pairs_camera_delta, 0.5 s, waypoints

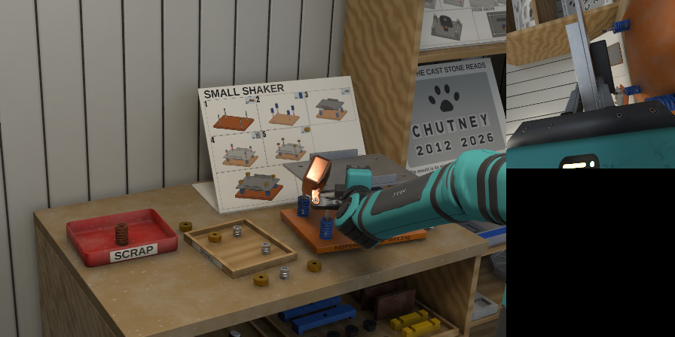R 212 21 1642, 5 -33 94, -3 94 34, 24. Camera 762, 3 -93 -36

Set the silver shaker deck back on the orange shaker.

position x=+10 y=+18 z=+19 rotation rx=+2.1 ry=+0.9 rz=+0.7 grip=-24
